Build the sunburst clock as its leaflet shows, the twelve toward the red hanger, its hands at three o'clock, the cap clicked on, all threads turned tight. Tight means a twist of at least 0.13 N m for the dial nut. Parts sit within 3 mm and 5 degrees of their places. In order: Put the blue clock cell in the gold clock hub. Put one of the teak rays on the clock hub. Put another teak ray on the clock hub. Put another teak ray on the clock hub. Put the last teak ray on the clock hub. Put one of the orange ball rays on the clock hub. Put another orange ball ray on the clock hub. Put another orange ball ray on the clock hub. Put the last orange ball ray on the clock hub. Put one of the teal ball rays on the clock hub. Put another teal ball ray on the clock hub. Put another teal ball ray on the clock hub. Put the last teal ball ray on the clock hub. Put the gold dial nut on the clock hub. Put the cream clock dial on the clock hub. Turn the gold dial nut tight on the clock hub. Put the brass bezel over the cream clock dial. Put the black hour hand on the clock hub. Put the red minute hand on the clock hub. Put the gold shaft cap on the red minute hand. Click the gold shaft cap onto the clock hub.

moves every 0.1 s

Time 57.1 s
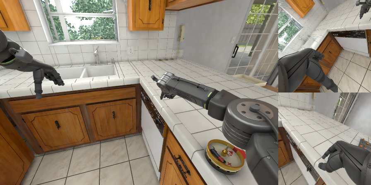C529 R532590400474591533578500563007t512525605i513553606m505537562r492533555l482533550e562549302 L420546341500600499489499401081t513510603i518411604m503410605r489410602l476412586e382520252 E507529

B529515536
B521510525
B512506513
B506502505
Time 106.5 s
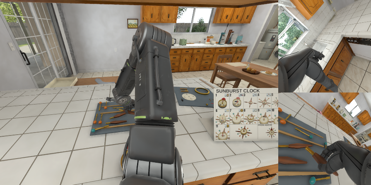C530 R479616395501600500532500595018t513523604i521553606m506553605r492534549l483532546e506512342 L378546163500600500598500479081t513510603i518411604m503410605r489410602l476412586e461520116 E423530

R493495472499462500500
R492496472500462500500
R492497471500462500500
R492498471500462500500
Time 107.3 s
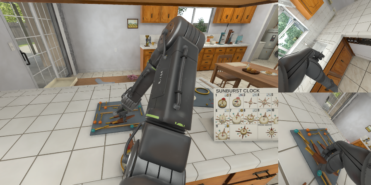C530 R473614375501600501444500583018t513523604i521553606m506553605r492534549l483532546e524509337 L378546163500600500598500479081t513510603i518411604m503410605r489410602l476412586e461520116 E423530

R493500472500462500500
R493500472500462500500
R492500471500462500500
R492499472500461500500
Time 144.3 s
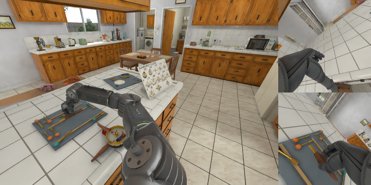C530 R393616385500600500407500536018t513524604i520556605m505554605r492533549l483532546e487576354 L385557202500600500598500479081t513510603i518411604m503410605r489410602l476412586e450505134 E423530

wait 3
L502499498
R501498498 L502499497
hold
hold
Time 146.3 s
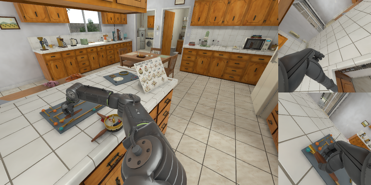C530 R393616385500600500407500536018t513524604i520556605m505554605r492533549l483532546e486576354 L385557203500600500598500479081t513510603i518411604m503410605r489410602l476412586e450505134 E423530

hold
hold
hold
hold
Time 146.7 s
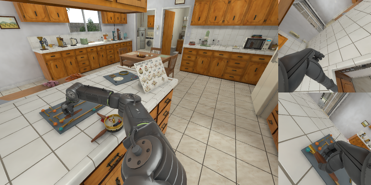C530 R393615385500600501407499536018t513524604i520556605m505554605r492533549l483532546e486576355 L385557202500600500598500479081t513510603i518411604m503410605r489410602l476412586e451505134 E423530

hold
R513493498500506500500
R528485494500513500500
R548476490500522500500
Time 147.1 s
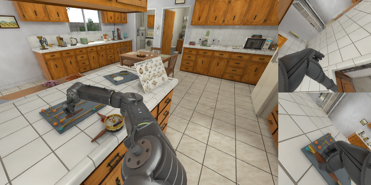C530 R395615384500600500408500539018t513524604i520556605m505554605r492533549l483532546e491574355 L385557202500600500598499479081t513510603i518411604m503410605r489410602l476412586e451505133 E423530

R562473486499529500500
R572476485499533500500
R577483484499535499500
R579490484499536499500
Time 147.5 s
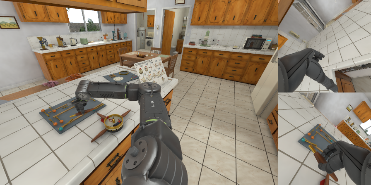C530 R417607381499600501428499569018t513524604i520556605m505554605r492533549l483532546e510562358 L385557202500600500598500479081t513510603i518411604m503410605r489410602l476412586e450505134 E423530

R581495483499536499500
R582497483499536499500e551450483
R582499483498536499500e546457480
R582503483498536499500e540459477
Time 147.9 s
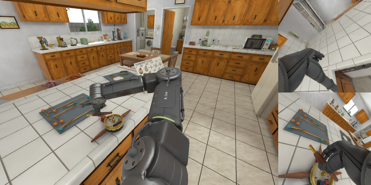C530 R443606376499600500461499592018t513524604i520556605m505554605r492533549l483532546e528545354 L385557202500600500598500479081t513510603i518411604m503410605r489410602l476412586e450505134 E423530

R581508484498537499500e531452474
R578518485499537499500e519455476
R573527486499538499500e508463482
R565536487499537499500e497476491
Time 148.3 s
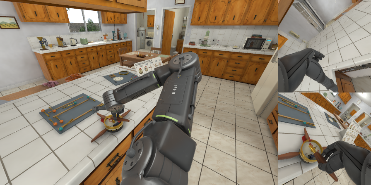C530 R468611372498600499501501600018t513524604i520556605m505554605r492533549l483532546e536531346 L385557202500600500598500479081t513510603i518411604m503410605r489410602l476412586e450505134 E423530

R555543489499535500500e488489501
R540546493500527499500e481501510
R526547497500517499500
R512542501
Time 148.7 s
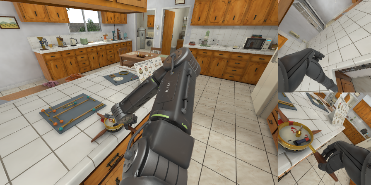C530 R481623370498600499531501595018t513524604i520556605m505554605r492533549l483532546e531530348 L385557202500600500598500479081t513510603i518411604m503410605r489410602l476412586e450505134 E423530

R503535502
R499523501
hold
hold
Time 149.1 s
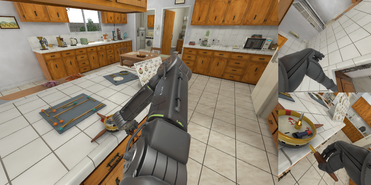C530 R483634370499600499535501594018t513524604i520556605m505554605r492533549l483532546e528536351 L385557202500600500598500479081t513510603i518411604m503410605r489410602l476412586e450505134 E423530

R501500499
hold
hold
hold
R498498501
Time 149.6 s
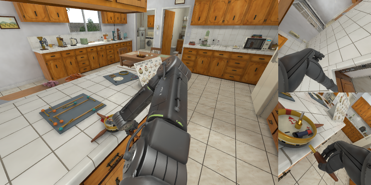C530 R483635370499600499535501594018t513524604i520556605m505554605r492533549l483532546e528537351 L385557202500600500598500479081t513510603i518411604m503410605r489410602l476412586e450505134 E423530

R496497503
R494498504501500500500
R495498504
R496499503
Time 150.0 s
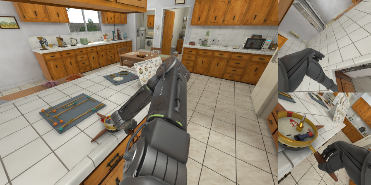C530 R481634372499600500535501594018t513524604i520556605m505554605r492533549l483532546e527538352 L385557202500600500598500479081t513510603i518411604m503410605r489410602l476412586e450505134 E423530

hold
hold
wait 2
R500499499
R498499501
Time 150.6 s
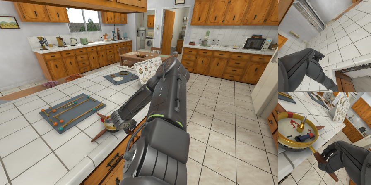C530 R480634372499600500535501594018t513524604i520556605m505554605r492533549l483532546e527538352 L385557202500600500598500479081t513510603i518411604m503410605r489410602l476412586e450505134 E423530

R497499502
R496499503
R496499503
R496499502
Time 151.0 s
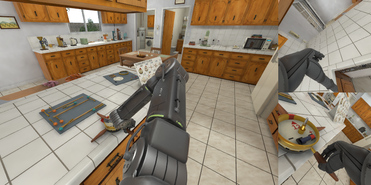C530 R479634373499600500535501594018t513524604i520556605m505554605r492533549l483532546e527539352 L385557202500600500598500479081t513510603i518411604m503410605r489410602l476412586e450505134 E423530

R495499502
R495499502
R495499503
R496499503
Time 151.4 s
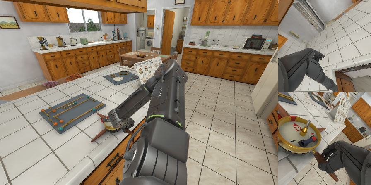C530 R477634375499600500535501594018t513524604i520556605m505554605r492533549l483532546e526540353 L385557202500600500598500479081t513510603i518411604m503410605r489410602l476412586e450505134 E423530

R496499503
R496499503
R496499502
hold
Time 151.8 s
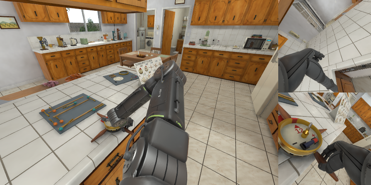C530 R475634376499600500535501594018t513524604i520556605m505554605r492533549l483532546e526541353 L385557202500600500598500479081t513510603i518411604m503410605r489410602l476412586e450505134 E423530

hold
hold
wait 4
R500499500
hold
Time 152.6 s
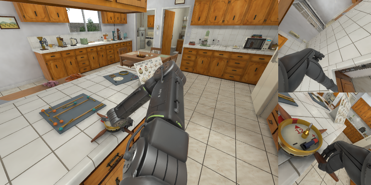C530 R475634376499600500535501594018t513524604i520556605m505554605r492533549l483532546e525542354 L385557202500600500598500479081t513510603i518411604m503410605r489410602l476412586e450505134 E423530

hold
Rt501512496i499494498m500493497l500499500
Rt501504499i500498500m500498499l500499500
Rt500499500i500501500m500501500l500501500
Ri500502500m500502500l500501500
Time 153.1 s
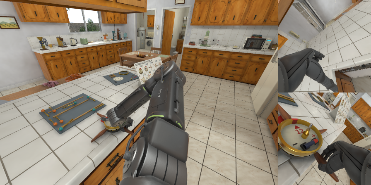C530 R475634376499600500535501594020t512523604i520556605m505554605r492533549l483532545e525542354 L385557202500600500598500479081t513510603i518411604m503410605r489410602l476412586e450505134 E423530

Rt500499500i500502500m500502500
Rt500498500i500503500m500502500
Rt500495500i500506500m500507500r500500501l500500501
Rt500495500i500504500r500500503
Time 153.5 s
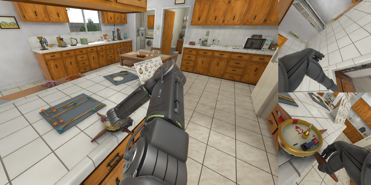C530 R475634376499600500535501594026t512520604i520560605m505558605r492533549l482533545e525542353 L385557202500600500598500479081t513510603i518411604m503410605r489410602l476412586e450505134 E423530

hold
Rl500500501
Rr500500502l500500501
Rl500500501
R501498499l500500501
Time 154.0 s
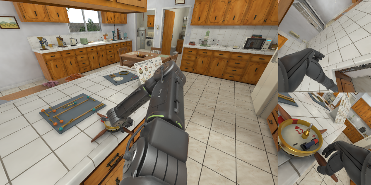C530 R475634376499600500535501594033t512517604i520562605m505563605r492533553l482533547e525542353 L385557202500600500598500479081t513510603i518411604m503410605r489410602l476412586e450505134 E423530

R501488498r499500502l500500501
R501477499l500500501
R501469499l500500501e506479492
R501468499r500501501l500500501e504475491
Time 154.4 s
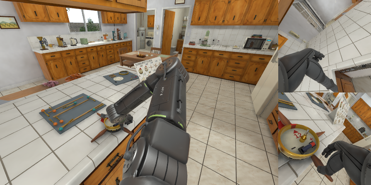C530 R475628376499600500535500594034t512517604i520562605m505563605r491533555l482533548e527538352 L385557202500600500598500479081t513510603i518411604m503410605r489410602l476412586e450505134 E423530

R501477498l500500502e501479493
R501487499
hold
hold
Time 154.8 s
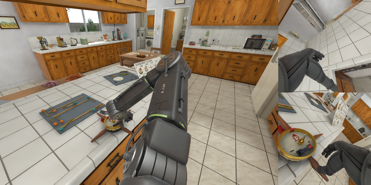C530 R475623376499600500535501594034t512517604i520562605m505563605r492534555l482533550e527533350 L385557202500600500598500479081t513510603i518411604m503410605r489410602l476412586e450505134 E423530

hold
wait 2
R503495509
R505491520
R508485534
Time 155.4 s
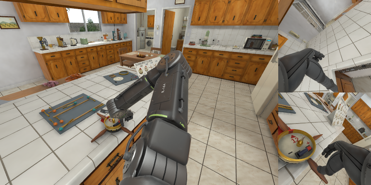C530 R476622379499600500535501594034t512517604i520562605m505563605r492534555l482533550e528532350 L385557202500600500598500479081t513510603i518411604m503410605r489410602l476412586e450505134 E423530

R510480544
R512477550
R513477551
R511480543
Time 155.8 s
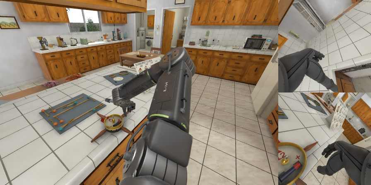C530 R479616394499600499535501594034t512517604i520562605m505563605r492534555l482533550e529529348 L385557202500600500598500479081t513510603i518411604m503410605r489410602l476412586e450505134 E423530

R509484533
R506490520
R503494509
hold
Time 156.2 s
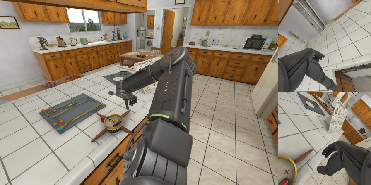C530 R481612402499600499535501594034t512517604i520562605m505563605r492534555l482533550e530529348 L385557202500600500598500479081t513510603i518411604m503410605r489410602l476412586e450505134 E423530

hold
R501499499
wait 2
B500499503
B500496511
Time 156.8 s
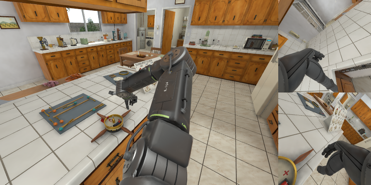C530 R481612403499600500535501594034t512517604i520562605m505563605r492534555l482533550e530529348 L385557202500600500598500479081t513510603i518411604m503410605r489410602l476412586e450505134 E423530

B501491522
B502486533
B502481543
B502477553
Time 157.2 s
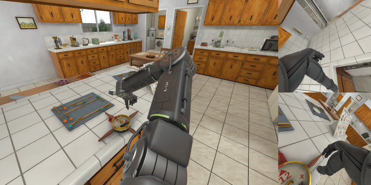C530 R481612403499600500535500594034t512517604i520562605m505563605r492534555l482533550e527529350 L385557202500600500598500479081t513510603i518411604m503410605r489410602l476412586e452505135 E423530

B503474562
B504471568
B505469573
B505468577
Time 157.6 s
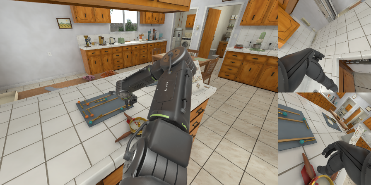C530 R481612403499600500535501594034t512517604i520562605m505563605r492534555l482533550e526529350 L385557202500600500598500479081t513510603i518411604m503410605r489410602l476412586e453505134 E423530

B505468579
B505468578
B505468576
B504470572
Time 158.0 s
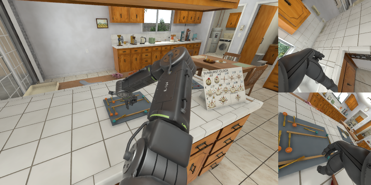C530 R481612403499600500535501594034t512517604i520562605m505563605r492534555l482533550e529529348 L385557202500600500598500479081t513510603i518411604m503410605r489410602l476412586e450505134 E423530

B504472566
B503475559
B502479551
B502483541
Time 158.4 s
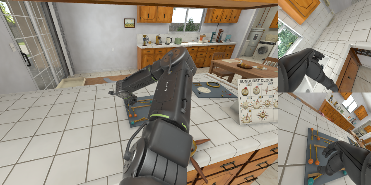C530 R481612403499600500535501594034t512517604i520562605m505563605r492534555l482533550e528529348 L385557202500600500598500479081t513510603i518411604m503410605r489410602l476412586e452505133 E423530

B502487530
B501492519
B500497508
hold
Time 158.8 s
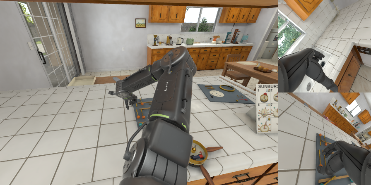C530 R481612402499600500535501594034t512517604i520562605m505563605r492534555l482533550e530529347 L385557202500600500598500479081t513510603i518411604m503410605r489410602l476412586e450505133 E423530

hold
R509502510501506503500t500499500i500501500
R518507523503513506500
R529511539505521509500
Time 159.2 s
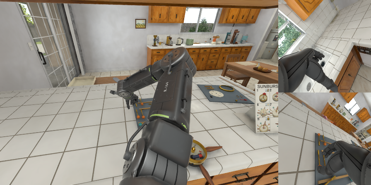C530 R483613406496600501540501592034t512516604i520563605m505563605r492534555l482533550e530530348 L385557202500600500598500479081t513510603i518411604m503410605r489410602l476412586e450505134 E423530

R537514548507527511500
R543515555510531512500
R545516557512532512500
R545516557513533511500
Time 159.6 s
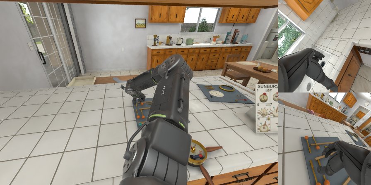C530 R493617421486599510563501577035t512516604i520563605m505563605r492534555l482533550e529536351 L385557202500600500598500479081t513510603i518411604m503410605r489410602l476412586e450505134 E423530

R543516555514532509500
R536513547512528507500
R529510537511522505500
R518505523507514503500
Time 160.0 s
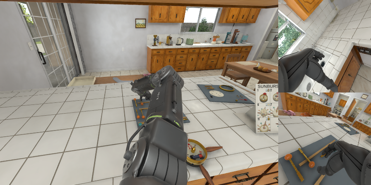C530 R506623440483594529587501550035t512516604i520563605m505563605r492534555l482533550e524548355 L385557202500600500598500479081t513510603i518411604m503410605r489410602l476412586e450505134 E423530

R510502510
hold
R502499500
hold
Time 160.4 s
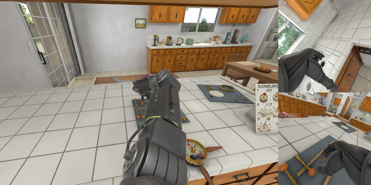C530 R509624443484593533590500544035t512516604i520563605m505563605r492534555l482533550e522550356 L385557202500600500598500479081t513510603i518411604m503410605r489410602l476412586e450505134 E423530

R501499499501500500500
hold
hold
hold
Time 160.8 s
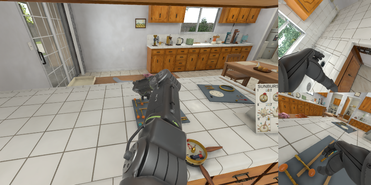C530 R509624443484593534590500544035t512516604i520563605m505563605r492534555l482533550e523550355 L385557202500600500598500479081t513510603i518411604m503410605r489410602l476412586e450505134 E423530

hold
hold
R493508497500502500500
R485517495500503500500
R481525496500503500500
